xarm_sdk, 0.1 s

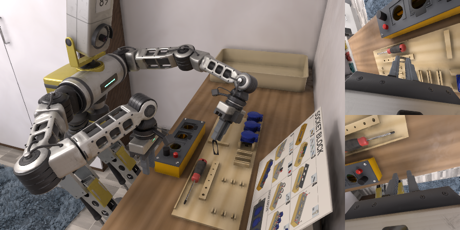R 365 -242 131, 0 0 -100, -7 -100 0, 24. L 525 -13 119, -35 -41 -84, 44 72 -53, 16. Base. Camera 675 -836 707, -31 80 -51, 94 34 -4
right.set_servo_cartesian([364.9, -242.4, 131.2, -180.0, 0.1, -3.8])
right.set_gripper_position(184)
left.set_servo_cartesian([524.9, -13.4, 119.5, -147.8, -4.0, 146.0])
left.set_gripper_position(122)
base.move(0.0, 0.0, 0.0)

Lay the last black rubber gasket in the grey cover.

right.set_servo_cartesian([365.0, -242.2, 131.4, -180.0, 0.2, -3.8])
left.set_servo_cartesian([504.9, -16.0, 118.5, -148.3, 4.7, 121.4])
left.set_gripper_position(115)
base.move(-0.1, 0.0, 0.0)
